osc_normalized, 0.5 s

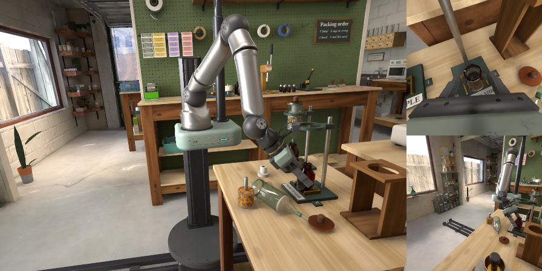R 550 279 58, 24 65 -72, 94 -35 -1, 69. Base. Camera 1150 -116 394, -95 13 -27, 14 99 -5

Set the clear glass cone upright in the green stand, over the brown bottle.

[-0.043, -0.272, 0.210, -0.189, 0.165, -0.253, -0.26, 0.000, 0.000, 0.000]
